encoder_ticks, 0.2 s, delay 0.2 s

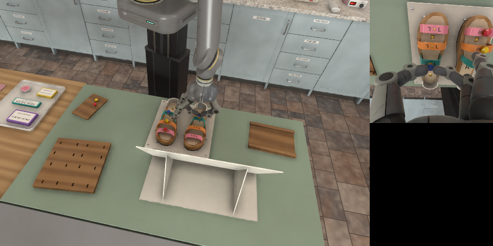R joints -69 47 -7 119 15 18 111, 264 394 113, 0 -1 -100, 34 -94 1, 8, tips 0 -19 158, 30 97 176, 0 13 160, -30 94 176. Torso joints 959. Base. Camera 919 665 847, -59 -30 -75, -51 86 6
1261,2583,1966,3400,2221,2251,3312,8,0,-19,158,30,97,176,0,13,160,-30,94,176,959,0,0,2048

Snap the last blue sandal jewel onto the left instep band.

1264,2586,1969,3400,2224,2245,3311,0,0,-13,155,30,97,176,0,5,156,-30,95,176,959,0,0,2048
